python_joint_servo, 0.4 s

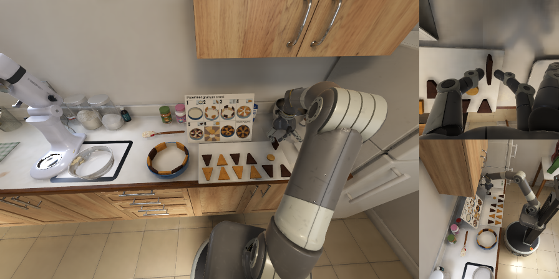R joints 13 34 4 86 -25 69 51, 662 -121 74, 1 -5 -100, 23 -97 5, 20, tips 0 -23 176, 30 122 159, 0 21 178, -30 125 157. Torso joints 740. Base. Head 11 47. Camera 18 171 695, 67 13 -73, 18 -98 0
arm.servo_j([0.231, 0.588, 0.073, 1.507, -0.430, 1.209, 0.883])
arm.gripper.move(0.020)
arm.move_thumb(0.000, -0.023, 0.176)
arm.move_index(0.030, 0.122, 0.159)
arm.move_middle(0.000, 0.021, 0.178)
arm.move_ring(-0.030, 0.125, 0.157)
torso.move(0.740)
base.move(0.000, 0.000, 0.000)
head.move(0.186, 0.822)

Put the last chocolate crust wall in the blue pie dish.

arm.servo_j([0.231, 0.592, 0.073, 1.512, -0.426, 1.194, 0.889])
arm.move_thumb(0.000, -0.022, 0.176)
arm.move_index(0.030, 0.125, 0.157)
arm.move_ring(-0.030, 0.124, 0.157)
base.move(0.000, 0.000, 0.001)
head.move(0.184, 0.821)
